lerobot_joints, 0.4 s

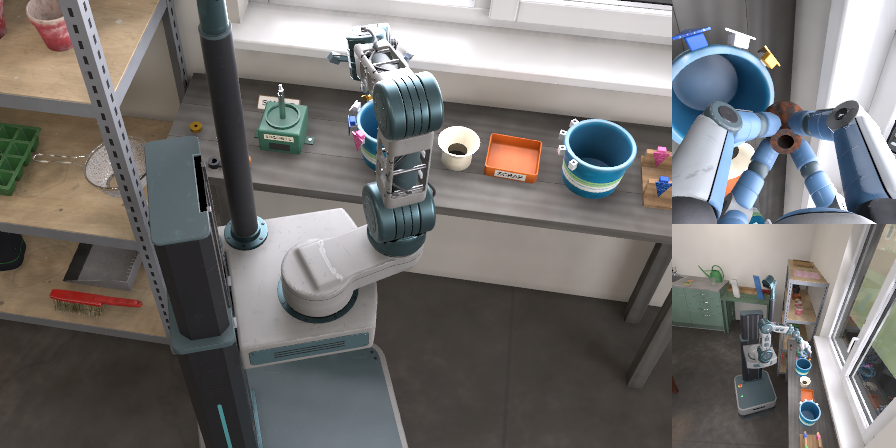R joints -13 -82 -10 126 22 31 54, 297 431 227, 28 51 -82, 84 29 46, 19, tips 0 -18 156, 19 0 156, 0 21 157, -19 0 157. Torso joints 518. Base. Camera -66 -921 1494, 11 61 -79, 98 -19 -1
{"j1.pos": -13.4, "j2.pos": -82.2, "j3.pos": -9.6, "j4.pos": 126.1, "j5.pos": 22.2, "j6.pos": 31.2, "j7.pos": 53.8, "grip.pos": 12, "thumb_x.pos": 0.0, "thumb_y.pos": -17.6, "thumb_z.pos": 156.0, "index_x.pos": 19.2, "index_y.pos": 0.0, "index_z.pos": 156.5, "middle_x.pos": 0.0, "middle_y.pos": 20.7, "middle_z.pos": 157.3, "ring_x.pos": -19.4, "ring_y.pos": 0.0, "ring_z.pos": 156.9, "t1.pos": 518.4, "forward.pos": 0.0, "left.pos": 0.0, "turn_left.pos": 0.0}

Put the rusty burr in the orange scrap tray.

{"j1.pos": -4.6, "j2.pos": -71.6, "j3.pos": -6.0, "j4.pos": 123.2, "j5.pos": 18.5, "j6.pos": 29.5, "j7.pos": 37.9, "grip.pos": 3, "thumb_x.pos": 0.0, "thumb_y.pos": 13.5, "thumb_z.pos": 134.9, "index_x.pos": -25.4, "index_y.pos": 0.0, "index_z.pos": 118.3, "middle_x.pos": 0.0, "middle_y.pos": -26.1, "middle_z.pos": 116.4, "ring_x.pos": 26.4, "ring_y.pos": 0.0, "ring_z.pos": 117.7, "t1.pos": 518.6, "forward.pos": 0.3, "left.pos": 0.0, "turn_left.pos": 0.0}
